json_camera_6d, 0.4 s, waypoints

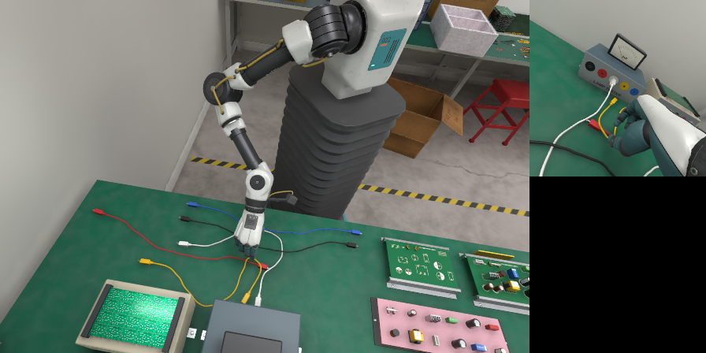R -32 230 850, -2 75 66, -25 63 -73, 8, tips 15 31 125, 15 63 125, 6 44 74, -10 40 66, -22 39 59. Base. Camera 870, 8 -62 -78
{"arm": {"position": [-0.032, 0.230, 0.850], "rotation": [0.967, 0.184, -0.178, -0.255, 0.631, -0.733], "gripper": 0.008, "thumb": [0.015, 0.031, 0.125], "index": [0.015, 0.063, 0.125], "middle": [0.006, 0.044, 0.074], "ring": [-0.010, 0.040, 0.066], "little": [-0.022, 0.039, 0.059]}, "base": [0.000, 0.000, 0.000]}

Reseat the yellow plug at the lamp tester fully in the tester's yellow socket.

{"arm": {"position": [-0.031, 0.232, 0.849], "rotation": [0.963, 0.197, -0.186, -0.270, 0.624, -0.733], "gripper": 0.008, "thumb": [0.015, 0.030, 0.125], "index": [0.015, 0.063, 0.125], "middle": [0.006, 0.043, 0.074], "ring": [-0.010, 0.040, 0.065], "little": [-0.021, 0.039, 0.059]}, "base": [0.000, 0.000, 0.000]}
